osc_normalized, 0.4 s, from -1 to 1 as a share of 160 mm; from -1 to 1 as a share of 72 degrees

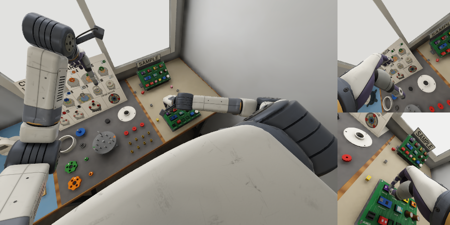R 443 -246 57, 0 0 -100, 100 0 0, 2, tips 15 36 124, 16 59 125, 7 45 63, -10 43 55, -22 42 51. L 609 17 336, 0 0 -100, -100 0 0, 96, tips 15 12 123, 21 -106 124, 4 -106 125, -13 -107 122, -28 -104 102. Base. Camera 107 -36 689, 44 -27 -86, -53 -85 0

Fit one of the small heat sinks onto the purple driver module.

[-0.002, 0.000, -0.020, 0.002, -0.002, -0.026, 1.00, 0.000, 0.000, 0.000, 0.000, 0.000, 0.000, 0.000, 0.000, 0.000, 0.000, 0.000, 0.000, 0.000, 0.000, 0.000, 0.000, 0.000, 0.000, 0.000, 0.000, 0.000, -1.00, 0.000, 0.000, 0.000, 0.000, 0.000, 0.000, 0.000, 0.000, 0.000, 0.000, 0.000, 0.000, 0.000, 0.000, 0.000, 0.000, 0.000, 0.000]
